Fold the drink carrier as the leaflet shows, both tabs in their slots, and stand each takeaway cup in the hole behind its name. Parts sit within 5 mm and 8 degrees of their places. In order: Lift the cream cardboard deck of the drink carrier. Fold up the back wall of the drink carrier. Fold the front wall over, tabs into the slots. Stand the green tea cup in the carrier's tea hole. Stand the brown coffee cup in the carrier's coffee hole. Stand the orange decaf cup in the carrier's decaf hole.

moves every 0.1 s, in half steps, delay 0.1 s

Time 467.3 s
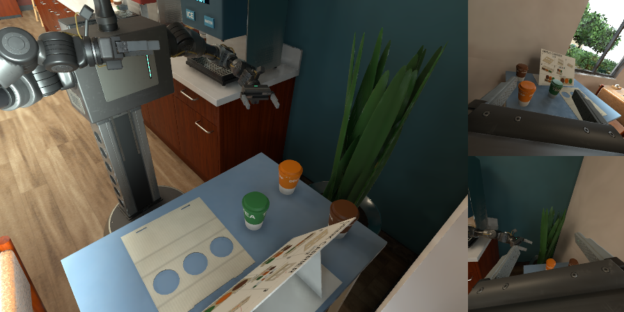C540 R452565437591507540539459418110e353579361 L532639493524507403403491476110e491639618

hold
B505500495
B519500481
B534499465
R507504486e486486504 L506504489 B544498454
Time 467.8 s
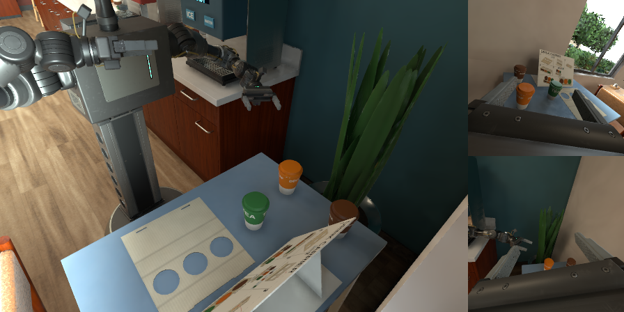C540 R452564430593507535535458416110e350579358 L535639482519506402402491481110e501639608

Re483482505 B544498455
L499500494 B534499467
R491496510 B518500484
R493494518e517518493 L494494516
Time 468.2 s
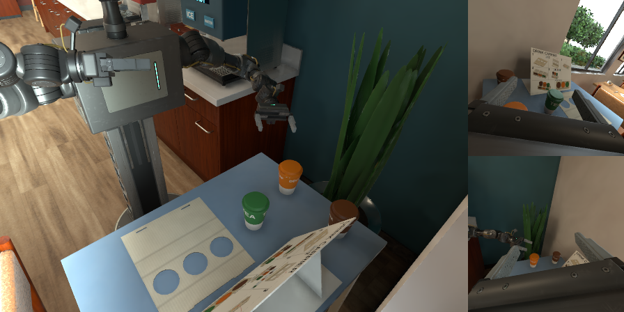C540 R454566409596507526526460412110e342577353 L542640453509508401401491491110e520639585

hold
hold
hold
hold
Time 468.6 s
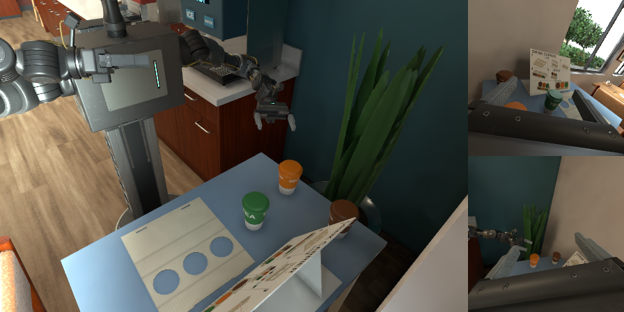C540 R454565412596507526526459413110e344579352 L541639456509507401401491491110e519639586

hold
hold
hold
hold
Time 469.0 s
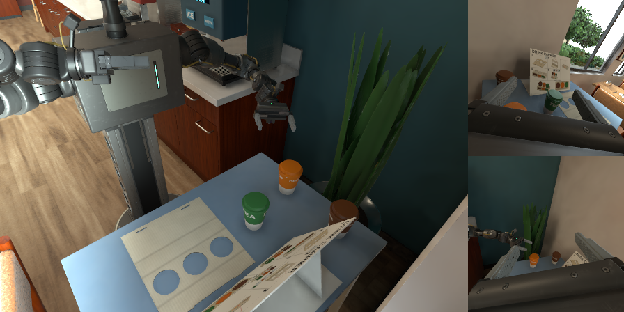C540 R454565412596507526526459413110e344579352 L541639456509507401401491491110e519639585

hold
R500502485505498507497 L497496482505498502497
R499504472510496513490 L492490462510496502490
R497510458517494519500 L488486442514492503500e567478449
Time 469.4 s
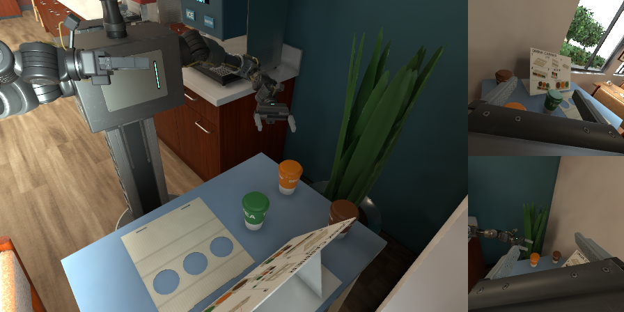C540 R454565409596510527529463412100e342580352 L541638452510510401401490489107e523638583

R496518450520494520500 L484490433518490505500e576472434
R495524448520494522492 L480492430518490507493e573486418
R494528450519494524500 L477496432518492505500e557516401
R493534455519494524500 L474498431518492505500e549536383
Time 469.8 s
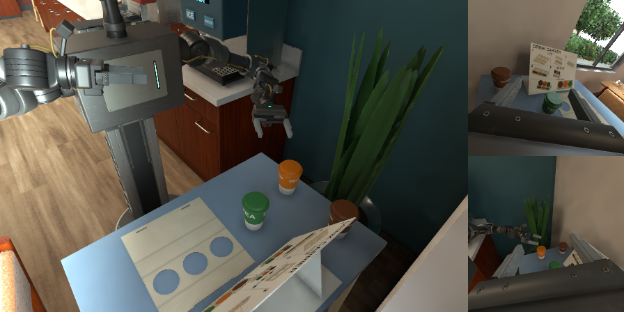C540 R453570399592520533537480409092e338583353 L537637438516522404402488481093e536637567

R492536456519494524492 L472500429519492505492e551524367
R489544455519494524500 L466502427519490505500e555506350
R485550454521494524500 L460506424519490505500e555482335
R483556455521494524493 L458508424520490506493e552458323
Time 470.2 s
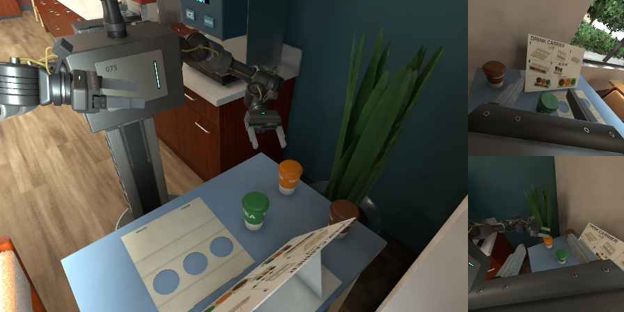C540 R451578391586530541543500410084e334587353 L530638424521535409404487473085e546640538

R483554461518494522500 L462510433519492505500e538446331
R486552467518494521500 L463512444517492504500
R485552471518494521500 L462516449515492504500
R485552471515494520492 L462516449516492506492e511394364
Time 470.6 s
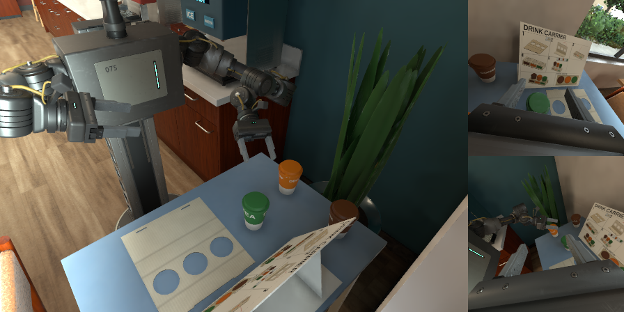C540 R447589383579536549545518413077e333590354 L522640412525545414406488467078e551629506

R485558470515494520500 L459520450518492505500e509360370
R482562469518494521500 L460524452519492505500e495350378
R480566469518494522493 L459528455519492505494e471370384
R479578468519494524500 L452536451520490506500e452388379
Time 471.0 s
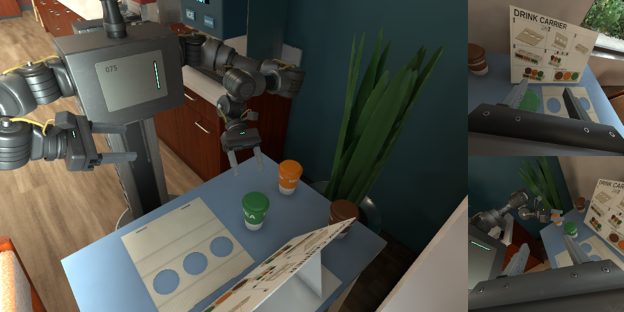C540 R444601377572541557545535418062e333593353 L514645402527556422409489461064e550603482

R475598463523492527494 L441548445523488508494e427408368
R471616458526492530500 L433560442526488509500e412424373
R469620454527492532494 L432564444527488506494e402438385
R472624460525492533500 L435570452525488507500e400452400
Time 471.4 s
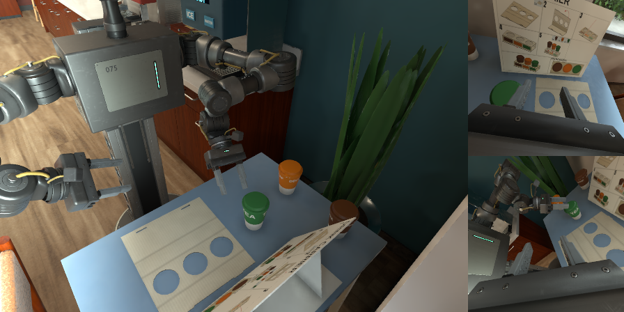C540 R438622369560543568541557428050e337597352 L502656390531569434413492452052e533587458

R473620464522492530495 L438572457523488508495e399462413
R475618467521492528500 L444574461521490508500e411490430
R475620467523492527496 L447576464520490506496
R478614470520492526500 L452576469520490506500
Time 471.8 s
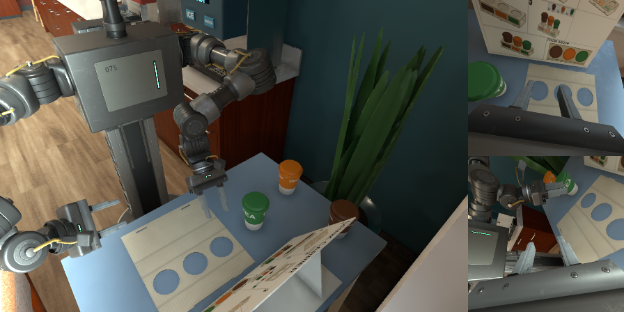C540 R433647362548541578531575442041e351600350 L490671382532579448417497444043e515585442

R484598472516494521500 L458568474518492505500
R489574479511496515500 L469552483512496503500
R490550487507496510500 L479534492508498503500
R493528494503498507500 L488518497
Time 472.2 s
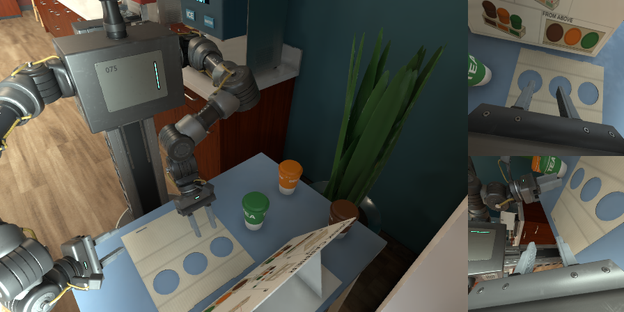C540 R430663357540538583524583450041e368600350 L483682378532585457420500441043e506594437

R497514499 L495508498501498502500
R500506500
hold
hold
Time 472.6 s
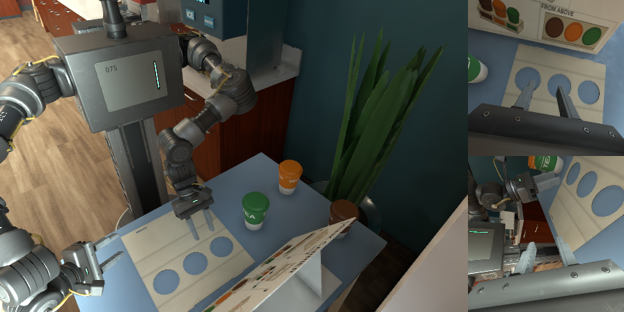C540 R429665357540538583523584451041e370601350 L483683378532585458420500440043e505595436

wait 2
L501514497506500504500
L504532494516500511500
L507550491523500518500
L510562487527500521500
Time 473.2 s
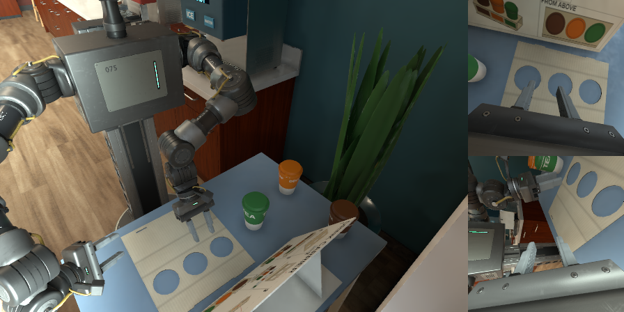C540 R429665357540538583523584450041e370601350 L483687377528589464420500440043e505598436

L507566491527500521500
L505562491522502516500
L502550495513502510500
L501538497504500505500
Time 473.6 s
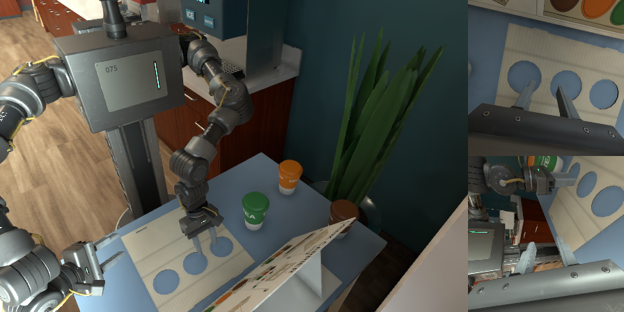C540 R430665357540538583523584450041e370601350 L484700375516597480420500440043e501607435

L501528502
L501520502500500500476
L500512500
hold
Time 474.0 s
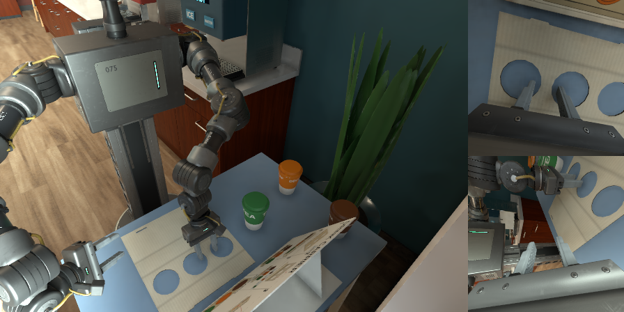C540 R429664357540539583523584450041e370601350 L485704375515597480420500440041e500609435

hold
hold
hold
hold
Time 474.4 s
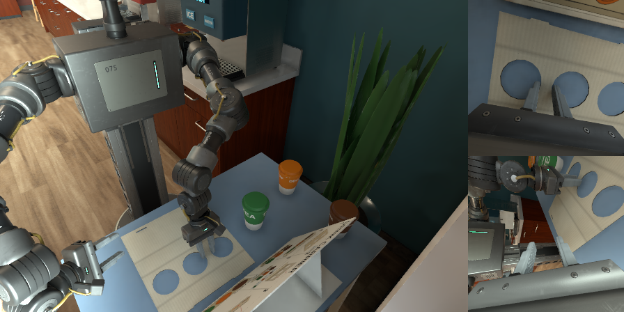C540 R429664357540539583523584450041e370601350 L484704375515597480420500440025e500609435

hold
L500500500499500498500
L500490500497500497500
L500476500491500493500
L500464500487500490500
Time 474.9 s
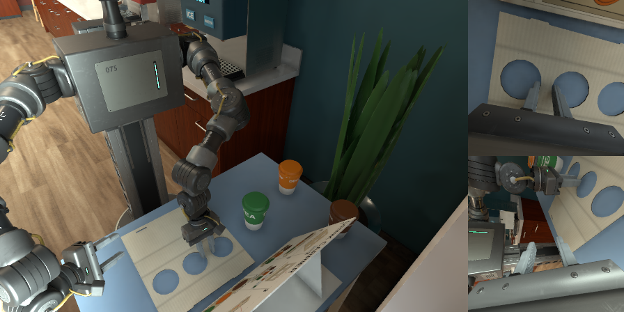C540 R430665357540538583523584451041e370601350 L485703374517596478420500440025e502608436

L497456499484502487500e514464503
L498450496480504485500
L498448494478506484500
L498446494478508484500
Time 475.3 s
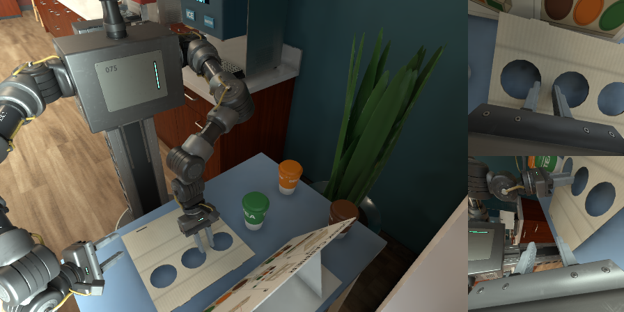C540 R429665357540538583523584451041e370601350 L484693374525590465418500442025e504601436

L497448493478510485500
L495450493478510485500
L494454492477512486500
R500504500 L495456489477512488500
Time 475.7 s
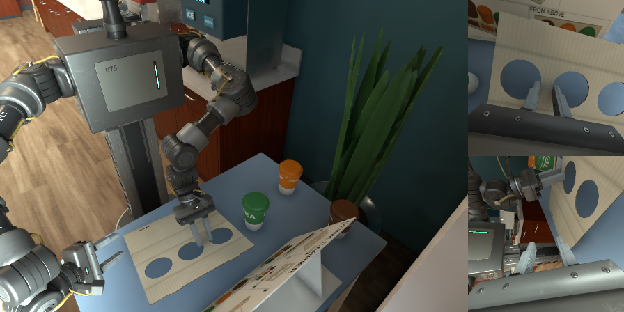C540 R429665357540538583523584451041e370601350 L483683372531581449414500448025e506595436

R498522501 L498458490480514489500
R499542503 L499462492482514488500
R499558503 L498472494485510491500
R499562503500500500496 L498482494489508496500
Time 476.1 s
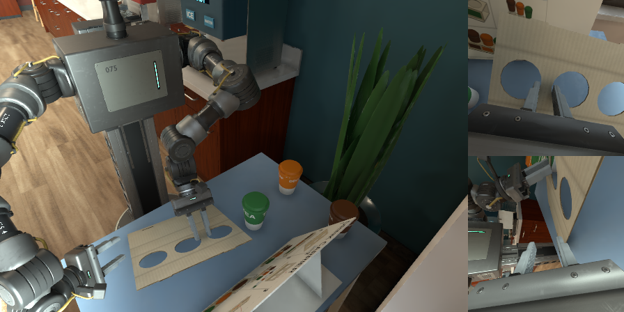C540 R429672357540538583523584451041e372605351 L483676371531571437410500456025e507591437

R502560510 L498488496493506499500
R507554521500500500493 L499492498495504498500
R514542531
R516530537498500501496 L500498500
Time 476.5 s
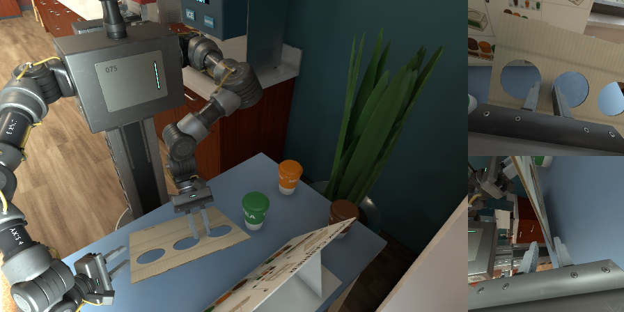C540 R431682361539538584523584451032e374613352 L482674370530568433409500458025e508591438

R515520535
R513514529
R510506518
R503502507
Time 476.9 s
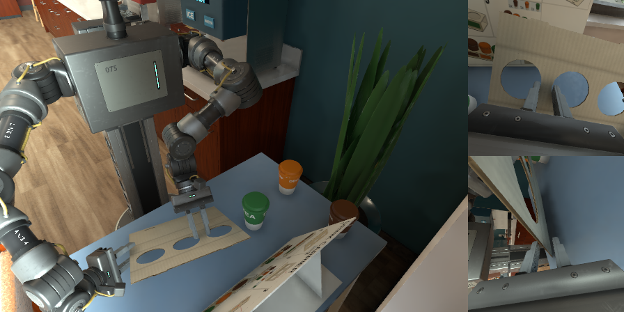C540 R433686367539539583523584450028e371617353 L482674370531568433409500458025e508591438

R500500500
R500500500502500499472
hold
R500500500500500500500
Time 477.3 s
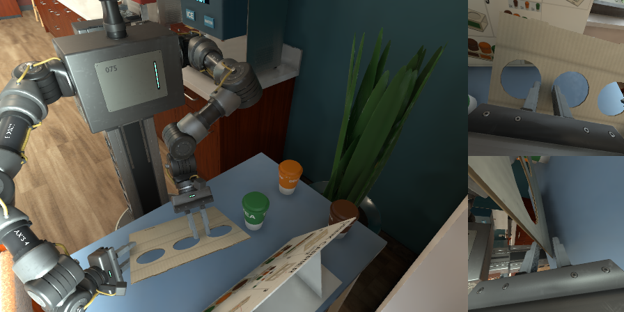C540 R433686367539538584523584451018e371617353 L482674370531568433409500458025e508591438

hold
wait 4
L500500500500500500515
hold
hold
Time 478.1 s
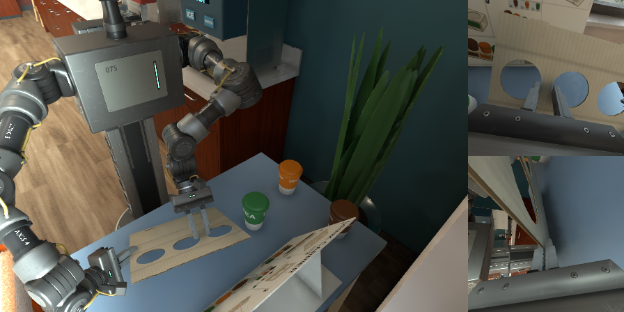C540 R433686367539538584523584451002e371617353 L482674370530568433409500458025e508591438

hold
hold
hold
L500492509
R501498502 L499476527
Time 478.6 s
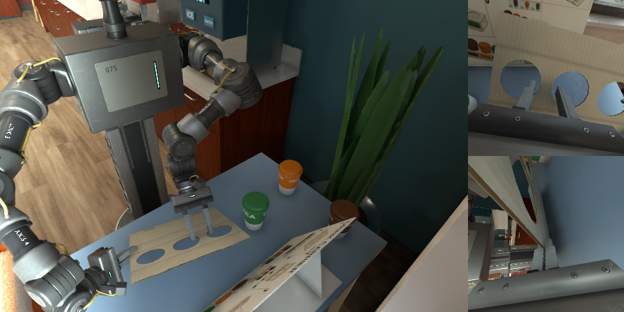C540 R433686366539538584523584451002e371617353 L482674370530568433409500458040e508590438

R501484502495500498500 L503452547502500510500e532452523
R499462503489498494500 L510426563506502524500
R499442503483498490500 L521412574510504539500
R500434504477496488500e435472491 L527412582513506551500
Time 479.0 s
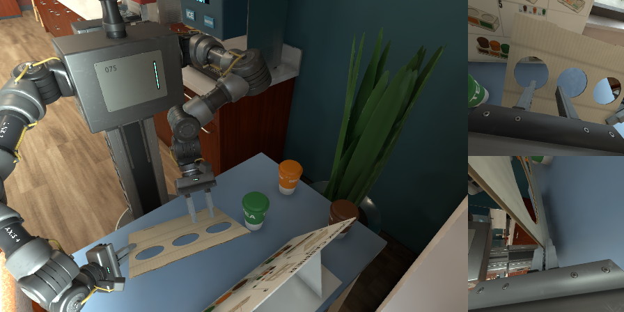C540 R433680367540543581526580445002e365613352 L484661381520574436409489459040e520579447

R499434503475496487500 L532422584515508559500
R499442503475496487500 L530436579516508561500
R499452503475496487500 L529448572516508563500
R499458503474496485500 L524458566516508561500
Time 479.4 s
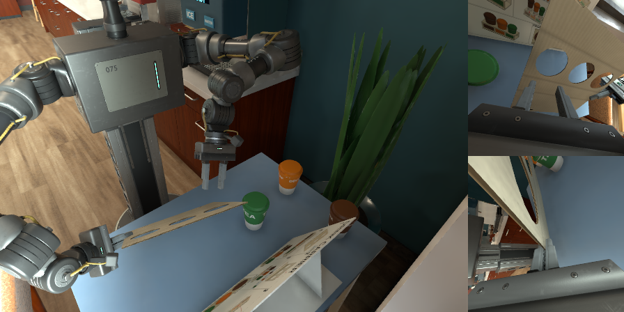C540 R433668367542554573534566433002e353608351 L490648397485581444419458460040e545577476

R499462503476496484500 L520466561516508561500
R497468503476494484500 L518470556514508563500e547540608
R498474505477494486500 L515476550514508563500
R499476503476496484500 L514480548514508563500
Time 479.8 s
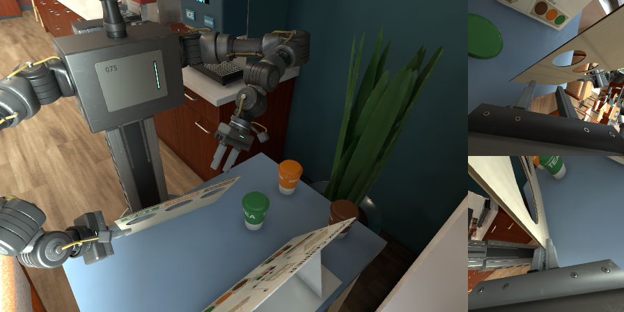C540 R433662368545562565542549424002e345603351 L494642408450573454440432458040e555585497

R499480503476496484500 L510484544516508561500
R497484503476496484500 L508484538516508561500
R498488505476496484500 L504488535516508561500
R497494503476496484500 L504490533516508561500
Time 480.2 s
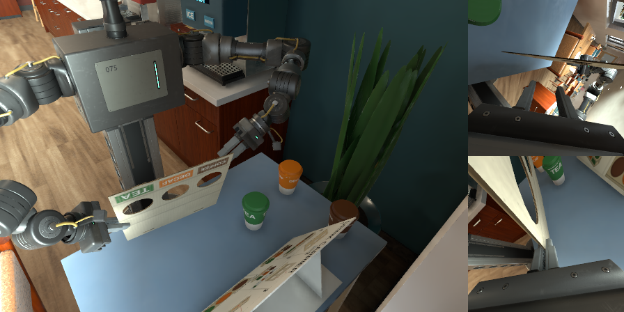C540 R432658369550567555548531418002e338602352 L496639417421550464470418452040e558595507

R498496505476494484500 L500492530515508559500
R497498503476496484500 L496490526514508562500
R498498505475496483500 L492488523514506562500
R497500503475496483500 L492486521516506561500
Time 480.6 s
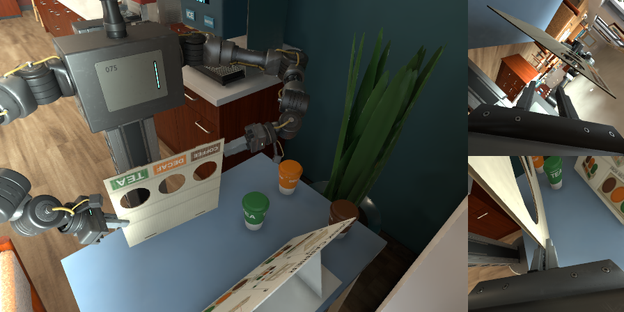C540 R432658370556570544553511416002e332602354 L495637422406516472502417444040e557610511

R498500505475494483500 L488482518516508561500
R495500504476496484500 L485480515516508561500
R497500503476496484500 L481476512516508561500
R497500503478496484500 L476474510516506561500
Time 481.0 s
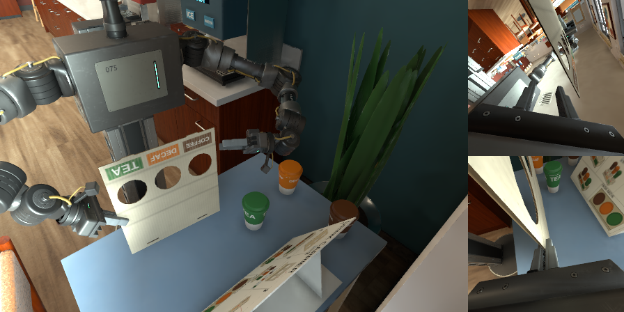C540 R432658370563570534556490418002e326602356 L493633425405480476531431434040e552629514

R498500505477496482500 L469470509514506562500
R497500503477496482500 L462466508514506562500
R497500503478496484500 L452456501513506555497e431604508
R497500503484496487500 L440448493511506545500e437582495
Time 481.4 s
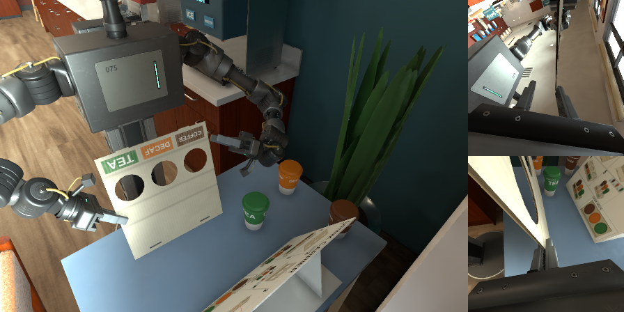C540 R431658371570567524556470423002e321604358 L486626427419446476551455427037e540652517

R499500503490498491500 L442446488508504529492e454552485
L451456487
L469472489502500504470
L487486495
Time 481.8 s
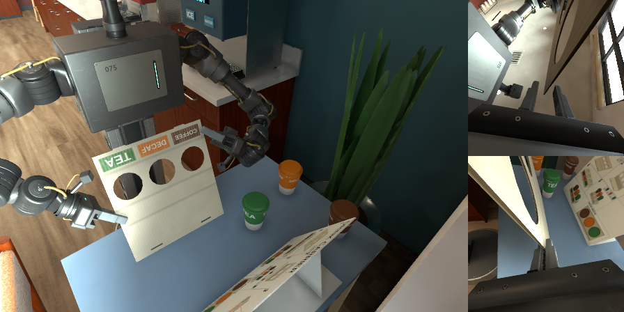C540 R431658371572566522555464425002e319604359 L476618424426437476555465424015e534659514

hold
hold
L498500501
hold
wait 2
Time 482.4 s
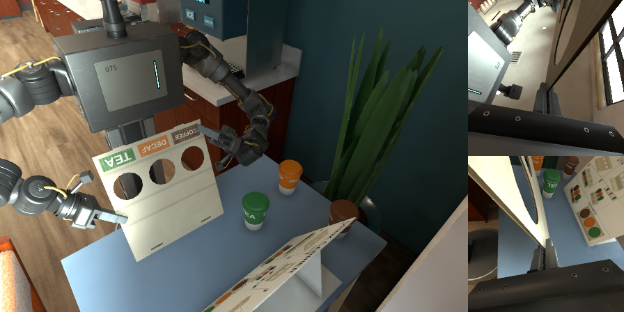C540 R431658371572566522555465425002e319604359 L476617424426437476555465425002e534659513

R499502503503500503500 L497504503491500495500
R495504504509500507500 L492508508484500487500
R494506507516500513500 L489512514473500479500
R493508509522500516500 L484518518465500474500
R493510509522500516500 L483520521460500469500
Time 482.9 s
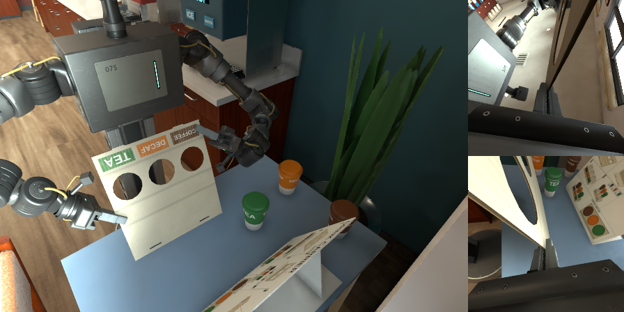C540 R430659372568568527557473422002e321604358 L474619426421441483552450430002e538654510

R492510512522500516500 L482524523458500468500
R492510512522498516500 L482526523457500466500
R491510510522498516500 L482530523457500466500
R491512510522498516500 L481532521456500464500
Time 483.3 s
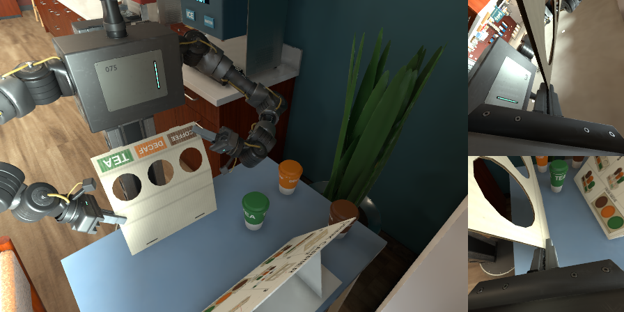C540 R428661374561570537559490420002e325604357 L471624431410456497539424448002e545641505

R491512510520500515500 L483534521457500466500
R492512512519500514500 L483534521457500466500
R492512512517500514500 L485538520456500464500
R491512510517498514500 L484538518456498464500
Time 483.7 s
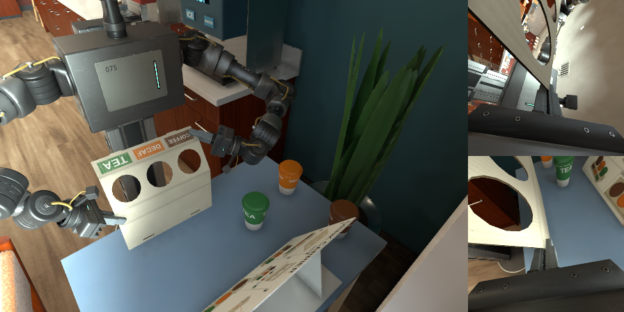C540 R427664376555570546559506420002e328605356 L467631435403476507521406473002e551627500

R493512509516498513500 L485540515456498464500
R491512510514500511500e515496494 L485540515456500464500
R491510510514500511500 L487542515456500464500e513430484
R491510510513500510500 L487542515456500464500e509436492
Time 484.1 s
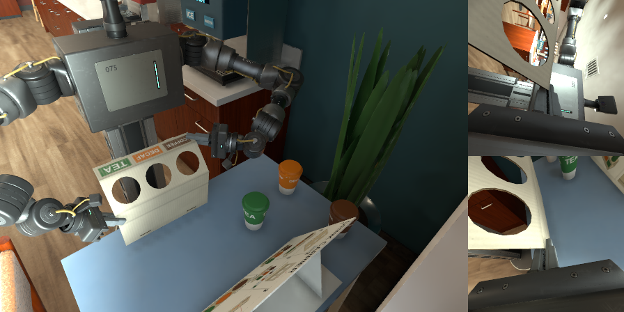C540 R425666378549569552559518421002e330605355 L464638438401501510499400501002e554613497

R493512509513498510500 L488542512457498466500e507448497
R491512510511498510500 L490542511457498466500e507454497
R491512510510500509500 L491542510457500466500
R494512511510500509500 L492542508457500466500
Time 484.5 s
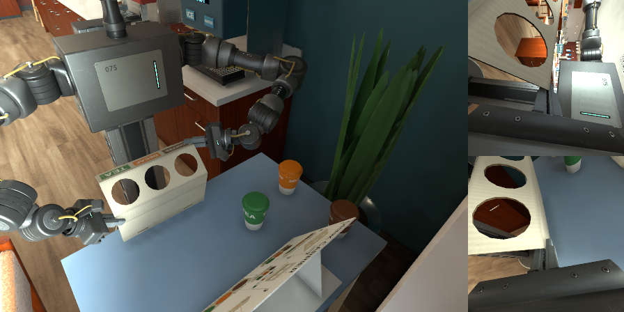C540 R424669379545568558558527423002e332606354 L462647441403524506478407529002e555604497

R493512509510500509500 L492542508457500466500
R496512506509500507500 L495542504457500466500
R499512503507500506500 L497544499457500466500
R506518493503500503500 L506550489457500466500
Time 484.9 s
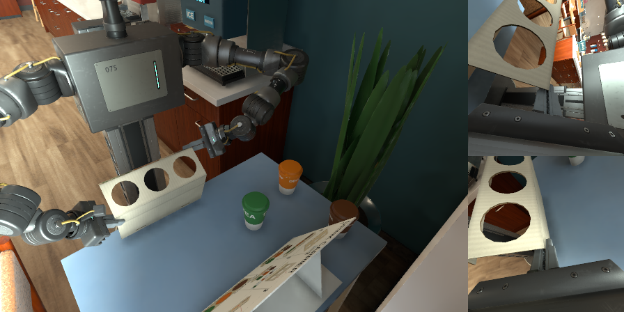C540 R423671381542566562557534425002e334607354 L461655442411545496459426554002e556601498

R514524483497500499500 L514556481457500466500
R521532473491500493500 L519566472458500468500
R524542470482500488500 L521572469458500468500e498520494
R522552471478500484500 L521580469458500468500
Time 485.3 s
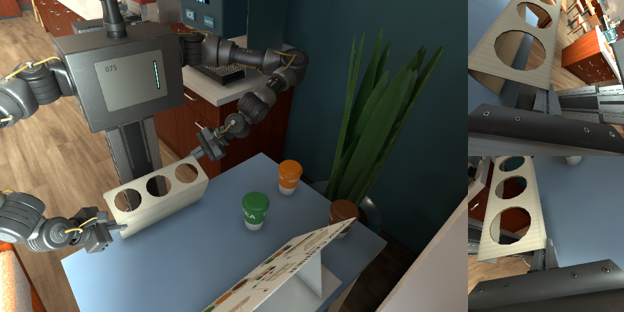C540 R426675376544567559558529424002e337609353 L464667439423560480446454571002e556603498

R520562476474500481500 L519586472458500468500
R518566477471500478500 L517594475460498467500
R516572482472502480500 L518600477461498471500
R511572486481502486500 L514590481473500479500
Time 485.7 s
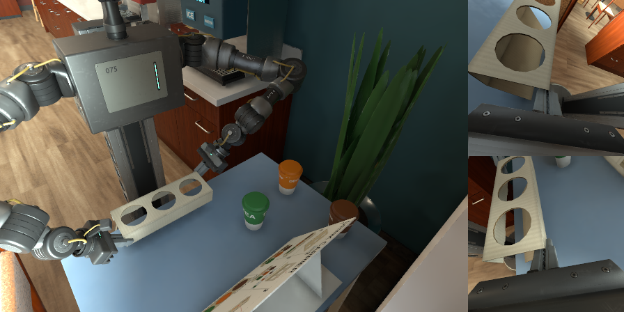C540 R430686371553570548561508421002e336615355 L468685433436567462440488579002e554616499

R509566492491500493500 L510572487484500489500e486548504
R507552495 L503550492
R504536498 L500532496
R500520500 L499520498497500499500
